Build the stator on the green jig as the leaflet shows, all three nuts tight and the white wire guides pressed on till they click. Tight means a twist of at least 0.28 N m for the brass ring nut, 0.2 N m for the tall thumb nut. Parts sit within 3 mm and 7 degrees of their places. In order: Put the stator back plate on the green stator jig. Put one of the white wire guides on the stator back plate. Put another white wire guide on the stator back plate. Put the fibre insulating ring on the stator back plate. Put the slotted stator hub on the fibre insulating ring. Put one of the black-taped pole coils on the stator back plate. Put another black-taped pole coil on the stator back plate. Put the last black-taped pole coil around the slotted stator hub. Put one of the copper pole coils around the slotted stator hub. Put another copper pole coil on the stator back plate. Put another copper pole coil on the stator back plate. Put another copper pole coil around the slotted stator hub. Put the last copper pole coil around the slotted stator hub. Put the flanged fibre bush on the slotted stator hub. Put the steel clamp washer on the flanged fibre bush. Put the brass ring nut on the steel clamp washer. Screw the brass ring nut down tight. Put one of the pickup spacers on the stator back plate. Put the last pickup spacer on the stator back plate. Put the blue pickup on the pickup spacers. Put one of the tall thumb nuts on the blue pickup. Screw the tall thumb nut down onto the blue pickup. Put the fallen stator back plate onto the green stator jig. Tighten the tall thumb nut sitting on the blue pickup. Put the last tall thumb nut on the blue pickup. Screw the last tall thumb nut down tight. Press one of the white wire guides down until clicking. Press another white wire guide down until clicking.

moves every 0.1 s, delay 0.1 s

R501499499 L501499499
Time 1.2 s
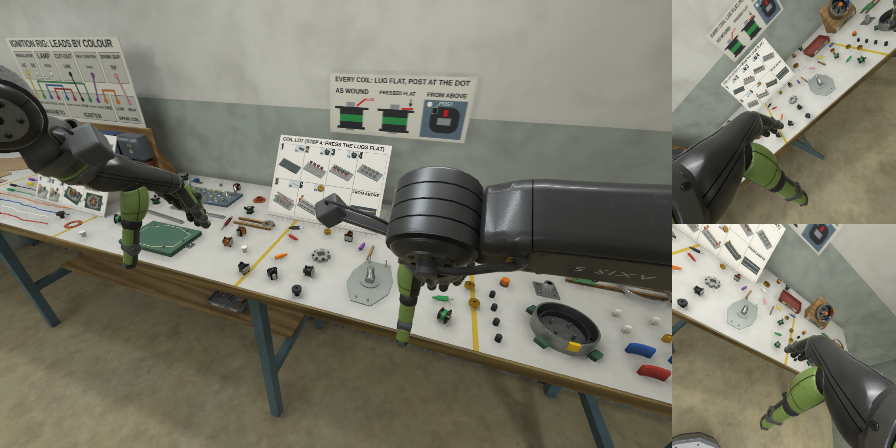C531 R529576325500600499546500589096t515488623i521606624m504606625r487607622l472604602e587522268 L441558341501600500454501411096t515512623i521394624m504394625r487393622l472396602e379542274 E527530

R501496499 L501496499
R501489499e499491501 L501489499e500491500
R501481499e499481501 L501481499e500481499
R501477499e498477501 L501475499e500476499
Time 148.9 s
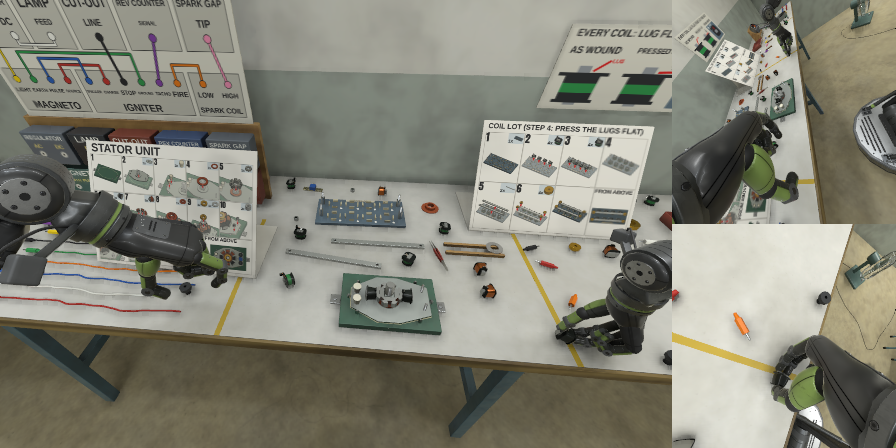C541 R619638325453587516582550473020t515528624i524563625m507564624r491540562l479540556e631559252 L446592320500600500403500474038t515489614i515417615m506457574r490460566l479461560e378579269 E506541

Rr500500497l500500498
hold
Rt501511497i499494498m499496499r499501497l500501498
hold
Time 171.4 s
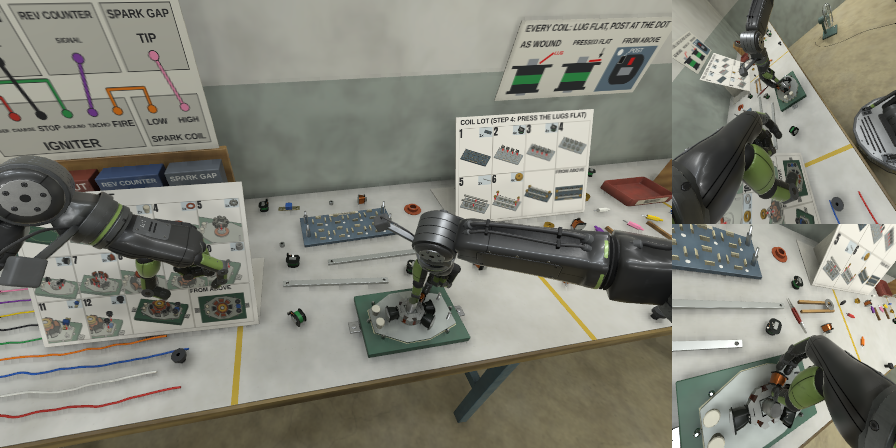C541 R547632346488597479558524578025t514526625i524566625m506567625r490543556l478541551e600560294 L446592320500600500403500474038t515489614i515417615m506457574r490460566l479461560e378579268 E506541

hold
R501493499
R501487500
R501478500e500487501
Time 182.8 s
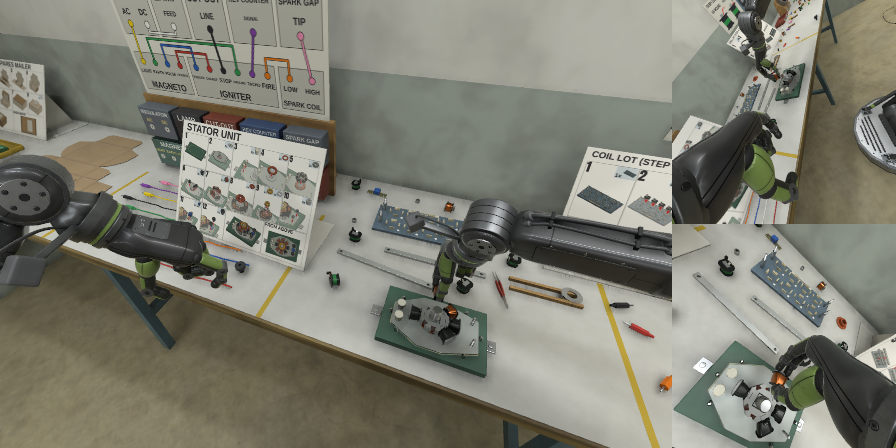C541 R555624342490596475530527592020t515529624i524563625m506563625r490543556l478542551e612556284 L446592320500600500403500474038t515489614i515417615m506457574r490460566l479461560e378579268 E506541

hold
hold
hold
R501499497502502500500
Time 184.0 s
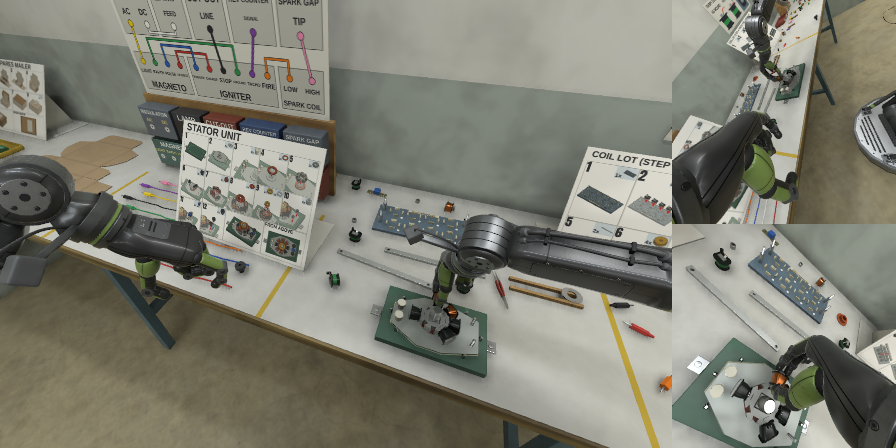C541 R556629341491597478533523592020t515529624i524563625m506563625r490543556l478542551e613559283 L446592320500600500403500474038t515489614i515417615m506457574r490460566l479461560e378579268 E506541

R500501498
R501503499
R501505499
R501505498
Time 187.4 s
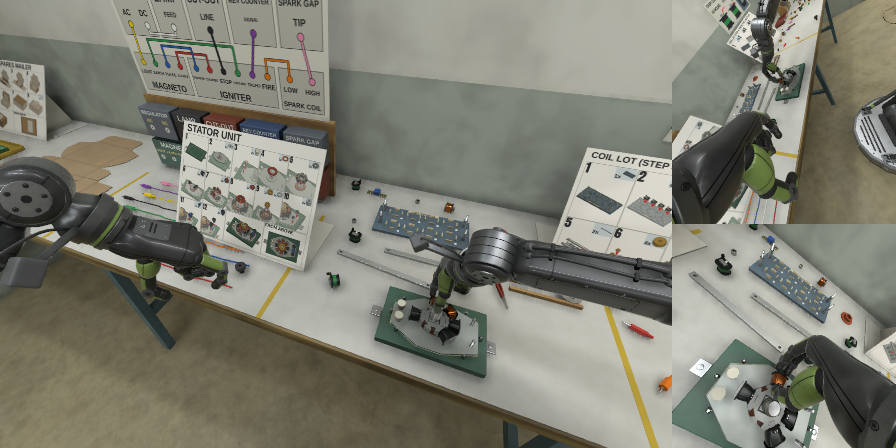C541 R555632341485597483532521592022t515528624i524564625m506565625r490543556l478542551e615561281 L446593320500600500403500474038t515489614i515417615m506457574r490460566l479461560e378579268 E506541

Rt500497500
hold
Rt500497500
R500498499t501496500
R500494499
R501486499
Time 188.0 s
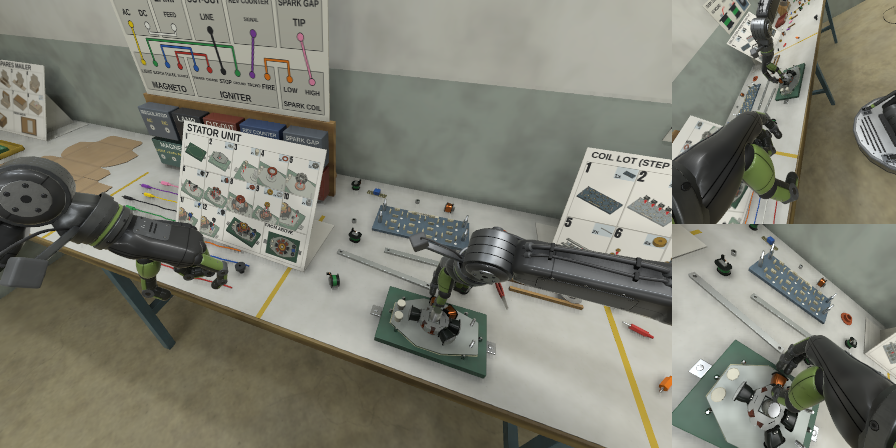C541 R555632342485597483532521593026t515526624i524567625m506567625r490543556l478542551e615561281 L446593320500600500403500474038t515489614i515417615m506457574r490460566l479461560e378579268 E506541

R501471499t500497500
R501458499t500494500i500507500m500507500r500499502l500499501
R501453499i500509500m500509500r500497503l500500503e503478499
R500456499t500496500r500498506l500499503e501478499
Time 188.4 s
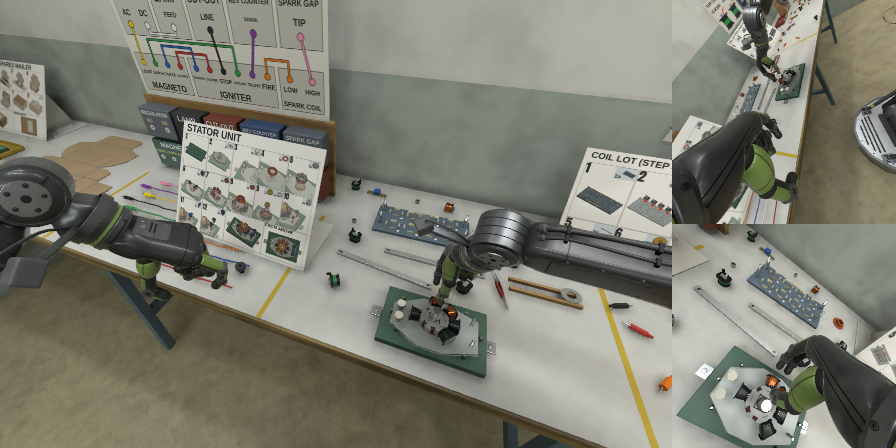C541 R555621342485597484532520593032t515521624i524568625m506569625r490543556l478541551e616557280 L446593320500600500403500474038t515489614i515417615m506457574r490460566l479461560e378579268 E506541

R500472499i500504500r500499504l501498506
hold
Rm500501500r500500502l500500503
Rr500500502l500500502
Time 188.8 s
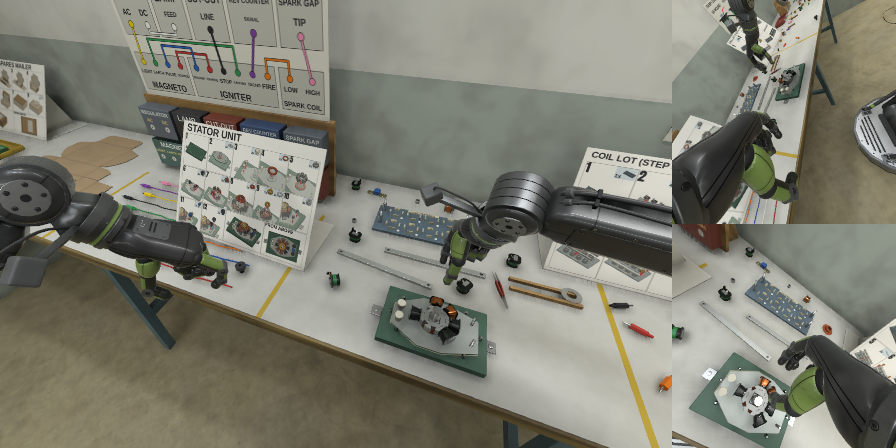C541 R555608342485597484532521593043t515518624i524576625m506576625r490540562l479539558e617550279 L446592320500600500403500474038t515489614i515417615m506457574r490460566l479461560e378579268 E506541

Rr500500502
Rr500500502
Rr500500502 B499498503
Rr500500502 B496491510
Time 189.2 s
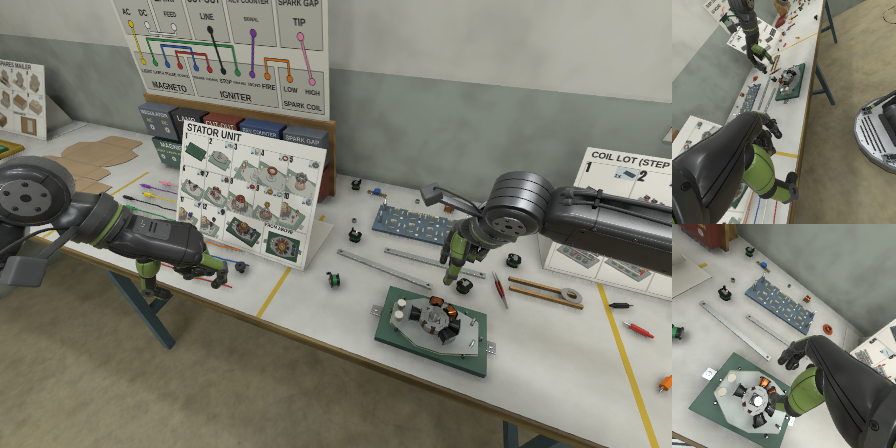C541 R555609342485597483532521593044t515517624i524576625m506576625r490540564l478539559e616550279 L446592320500600500403500474038t515489614i515417615m506457574r490460566l479461560e378579268 E506541

B491480520
B486470530
R505498496 B482461539
B479454546
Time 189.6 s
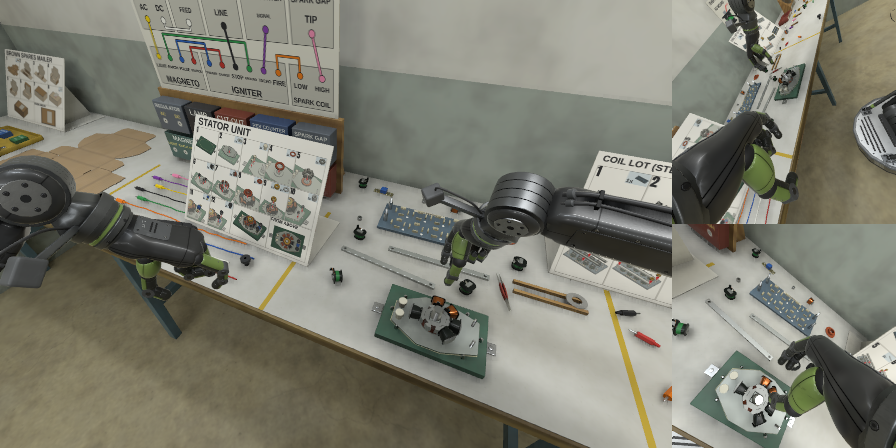C541 R556609341485597483532521592044t515517624i524576625m506576625r490540566l478539559e618550278 L447593319500600499403500474038t515489614i515417615m506457574r490460566l479461560e380579267 E506541

B477447552
B476443556
B476442559
B475441560
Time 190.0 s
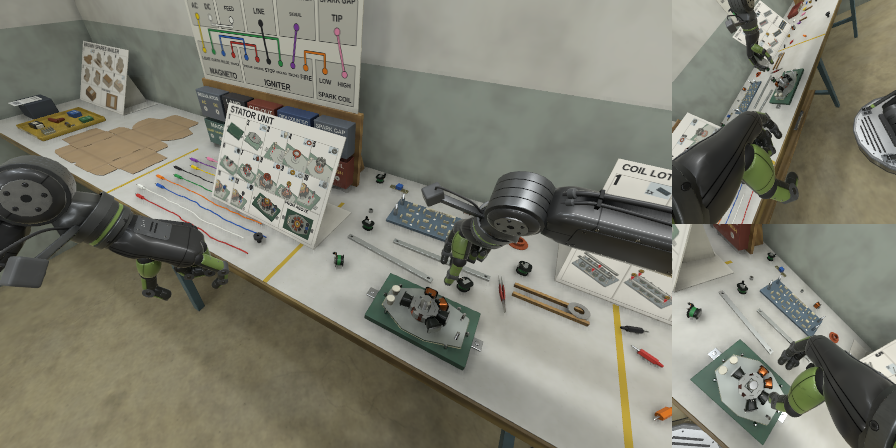C541 R556608342485597484532521593044t515517624i524576625m506576625r490540566l478539559e617550279 L447592320500600500403500474038t515489614i515417615m506457574r490460566l479461560e378579269 E506541

B476442558
B477446554
B479451549
B481458543
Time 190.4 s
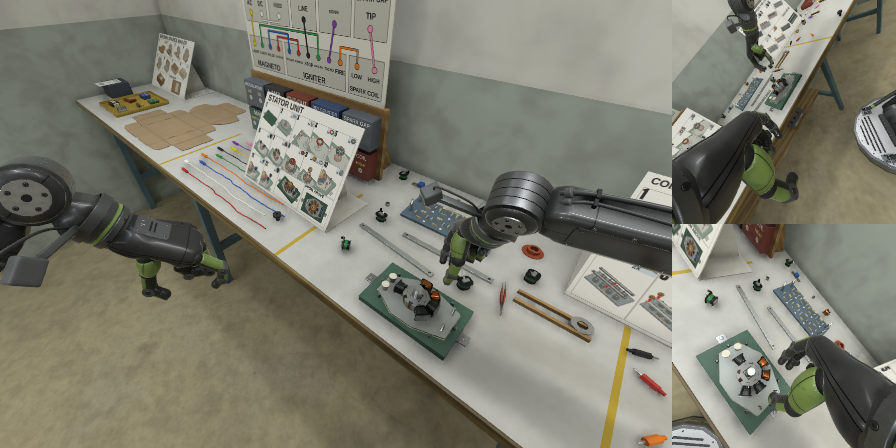C541 R555608342485597483532521593044t515517624i524576625m506576625r490540566l478539559e616550280 L446592320500600500403500474038t515489614i515417615m506457574r490460566l479461560e377579269 E506541

B485466535
B489476524
B493485514
hold
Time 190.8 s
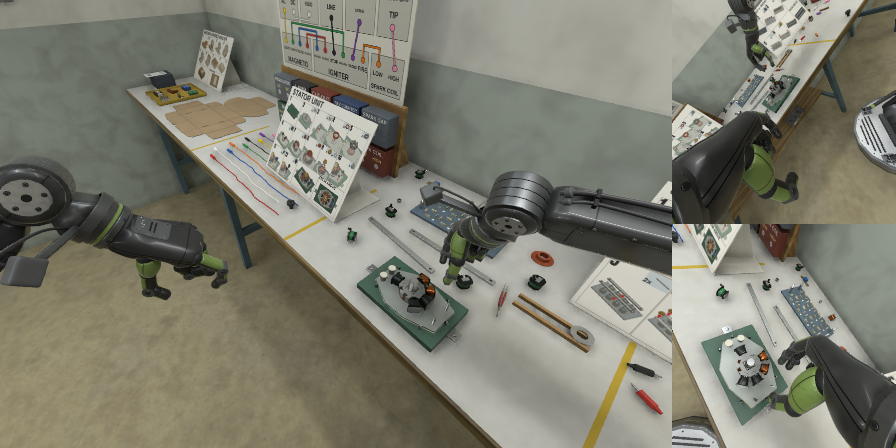C541 R555608342484597484532521593044t515517624i524576625m506576625r490540566l478539559e615550280 L446592320500600500403500474038t515489614i515417615m506457574r490460566l479461560e377579269 E506541

hold
R506499495499495500500 B500500500
R517499489499490500500
R527500483499487500500
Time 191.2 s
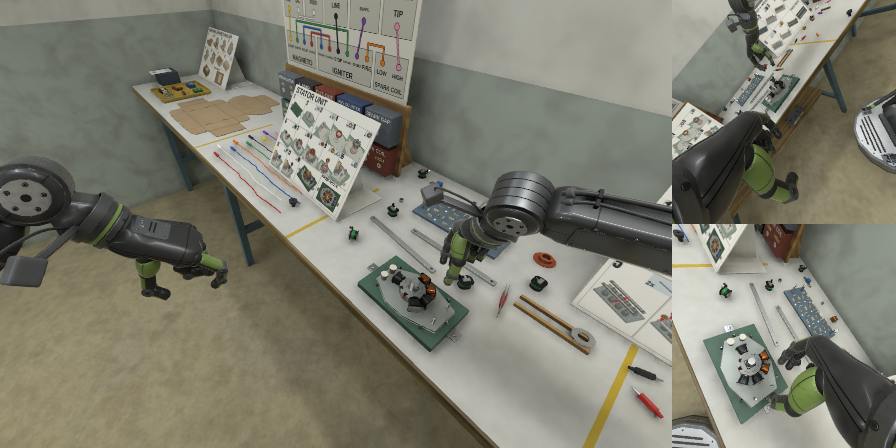C541 R557608341485597482529522593044t515517624i524576625m506576625r490540566l478539559e618550278 L446593320500600500403500474038t515489614i515417615m506457574r490460566l479461560e378579268 E506541

R531500480499484500500
R532500480498482499500
R531500481498482499500
R530501481498482499500
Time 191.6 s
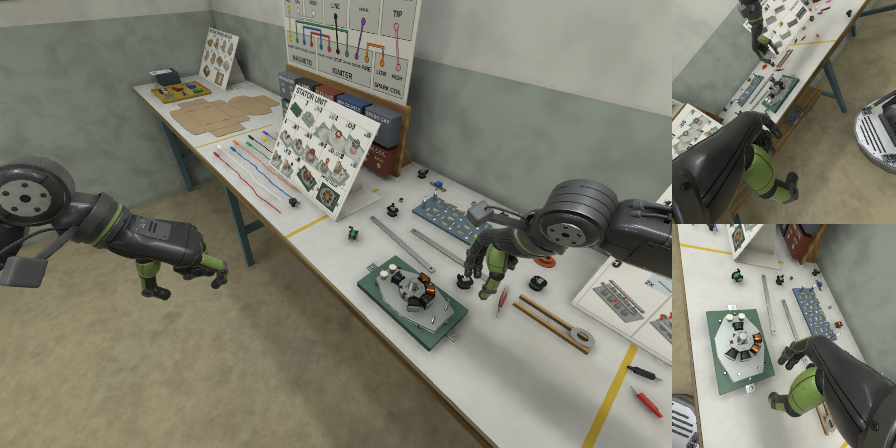C541 R568609333490597477506524597044t515517624i524576625m506576625r490540566l478539559e626551265 L446592320500600500403500474038t515489614i515417615m506457574r490460566l479461560e377579268 E506541

R530501481498482499500
R531500480498482498500
R531500480498482498500
R531500480498482498500
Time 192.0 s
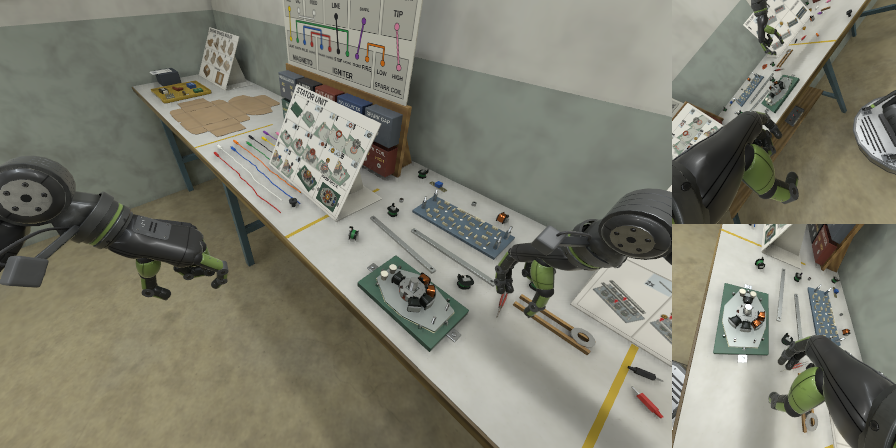C541 R582609325499596472480527594044t515517624i524576625m506576625r490540566l478539559e632552252 L446592320500600500403500474038t515489614i515417615m506457574r490460566l479461560e378579268 E506541

R531500480498481498500
R530501480498482498500
R530501480498482498500
R530500479498482498500
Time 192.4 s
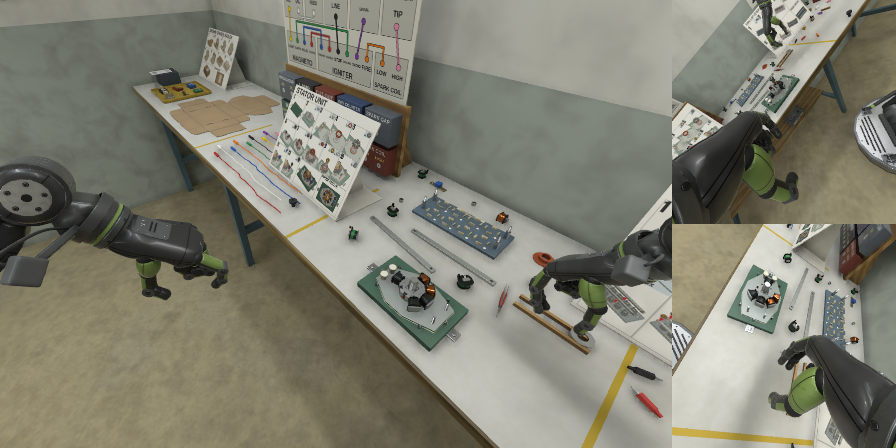C541 R596610316509595471456530584044t515517624i524576625m506576625r490540566l478539559e634553241 L446592320500600500403500474038t515489614i515417615m506457574r490460566l479461560e378579269 E506541

R530500479498482497500
R530500480499482497500
R530500480499482498500
R530501479499482497500
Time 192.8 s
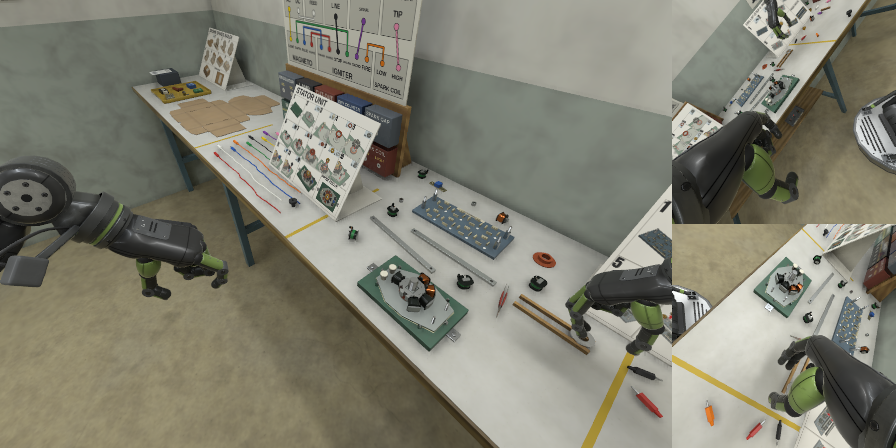C541 R610610307519594472435533568044t515517624i524576625m506576625r490540566l478539559e635553233 L446592320500600500403500474038t515489614i515417615m506457574r490460566l479461560e378579269 E506541

R529501479499482497500
R530500479499481497500
R530500479499482497500
R530500479499482497500
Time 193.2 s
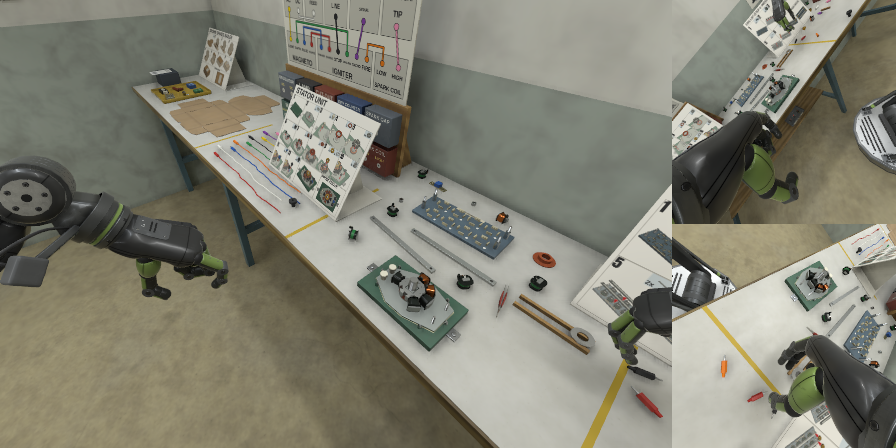C541 R624611299529593478420537547044t515517624i524576625m506576625r490540566l478539559e635553226 L446592320500600500403500474038t515489614i515417615m506457574r490460566l479461560e378579269 E506541

R530500479499482497500
R530500479500482497500
R530500479500482497500
R530500479500482497500
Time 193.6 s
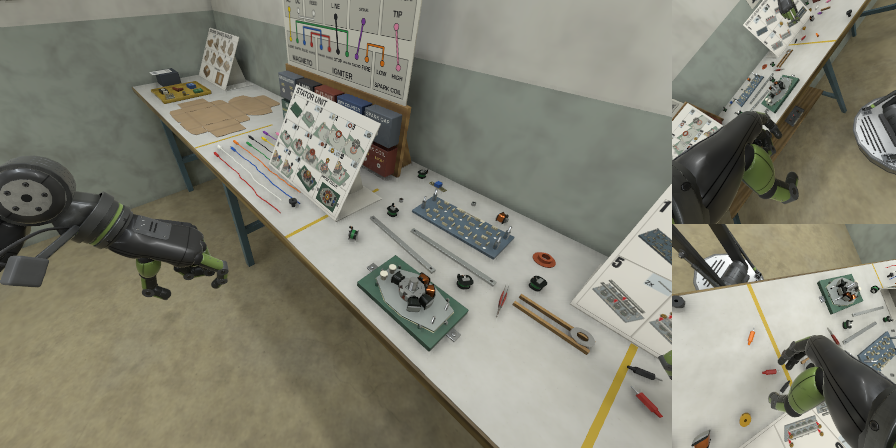C541 R637611290538592487411540524044t515517624i524576625m506576625r490540566l478539559e635553220 L446592320500600500403500474038t515489614i515417615m506457574r490460566l479461560e378579269 E506541

R530500479500482497500e498503488 Le500500500
R530500479500482497500e498504489
R530500479500482497500
R530501478500482497500
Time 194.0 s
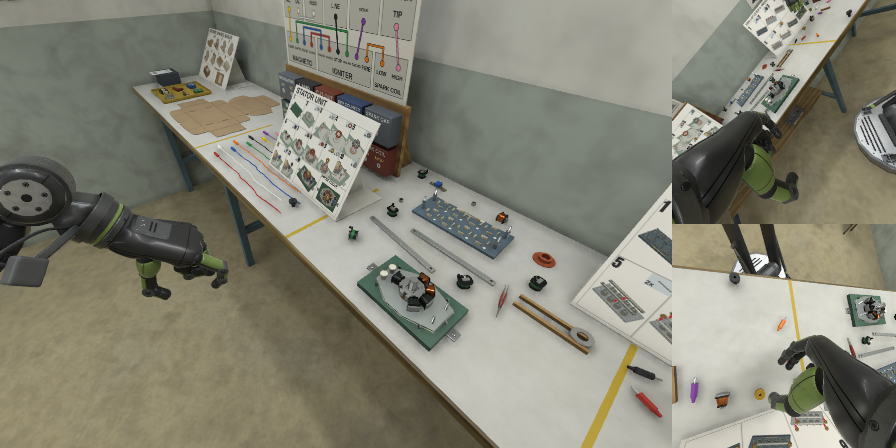C541 R651612281543590499410543499044t515517624i524576625m506576625r490540566l478539559e634553215 L446592320500600500403500474038t515489614i515417615m506457574r490460566l479461560e377579269 E506541

R530502479501482497500
R530506480501482497500
R528512481501482497500
R522521485501481497500
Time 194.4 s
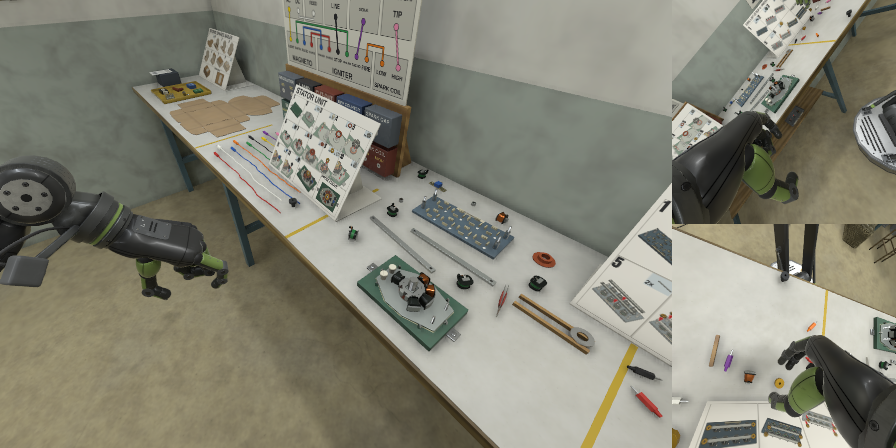C541 R665613272544589512415546475044t515517624i524576625m506576625r490540566l478539559e633553210 L446592320500600500403500474038t515489614i515417615m506457574r490460566l479461560e377579269 E506541

R515527489501482498500
R508525493501485498500
R503520497501489498500
R500511499501494499500
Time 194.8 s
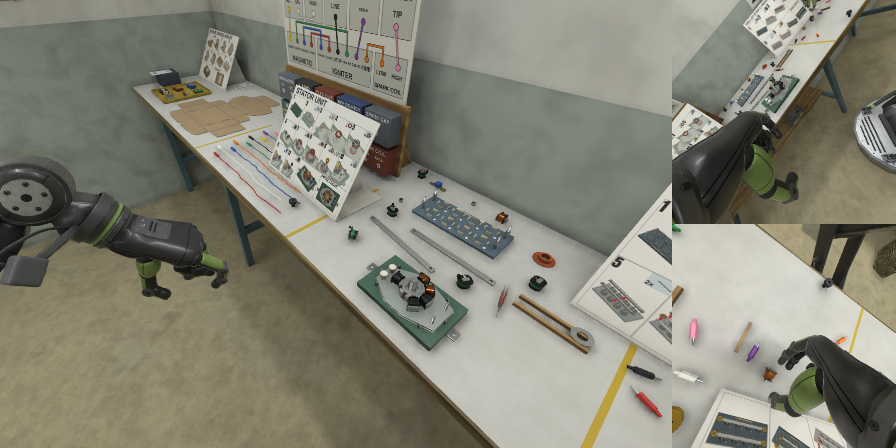C541 R672624268542587525425549455044t515517624i524576625m506576625r490540566l478539559e632553208 L446592320500600500403500474038t515489614i515417615m506457574r490460566l479461560e377579269 E506541

hold
hold
hold
hold
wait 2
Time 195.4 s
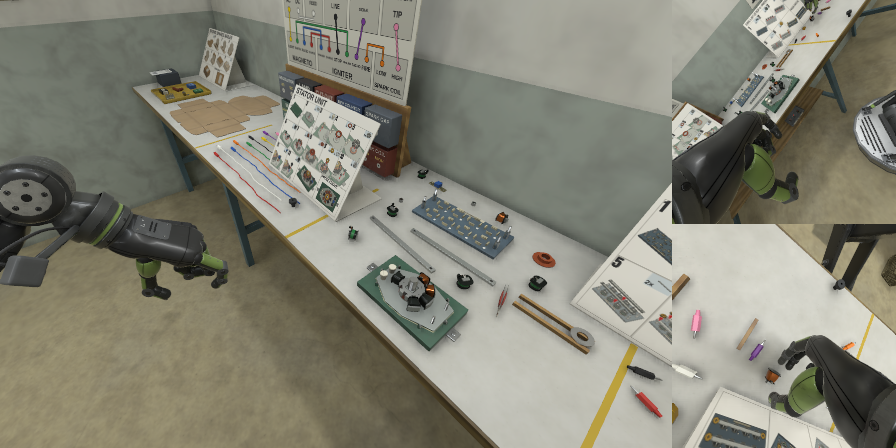C541 R672627267541587528428550451044t515517624i524576625m506576625r490540566l478539559e632553208 L446592320500600500403500474038t515489614i515417615m506457574r490460566l479461560e377579269 E506541

R498499501
hold
hold
hold
R501508503500499500500
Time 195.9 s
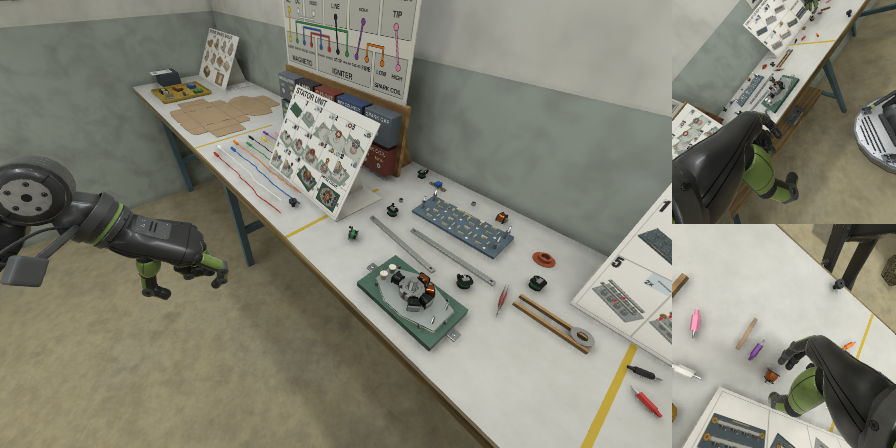C541 R672627268541587528428550452044t515517624i524576625m506576625r490540566l478539559e632553208 L446592320500600500403500474038t515489614i515417615m506457574r490460566l479461560e377579269 E506541

R502517505500498500500
R501520504
R500518501
R499513500
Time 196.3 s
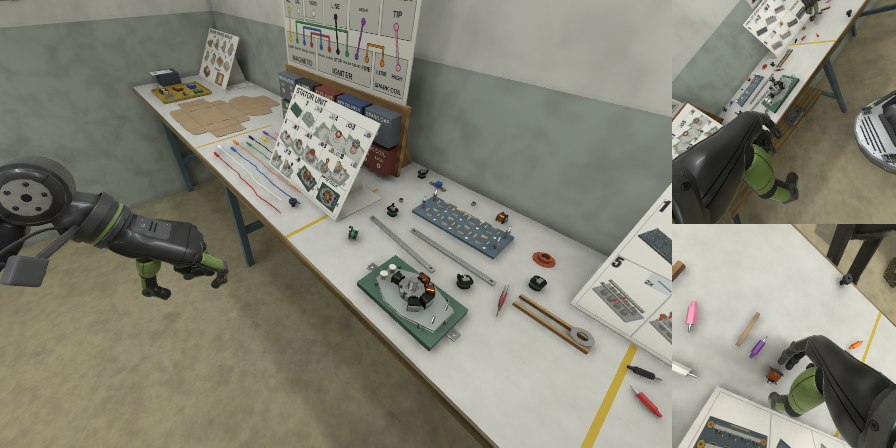C541 R673634269540587529429550450044t515517624i524576625m506576625r490540566l478539559e633553212 L446592320500600500403500474038t515489614i515417615m506457574r490460566l479461560e377579269 E506541

R499507500
R499503499
hold
Ri500501500
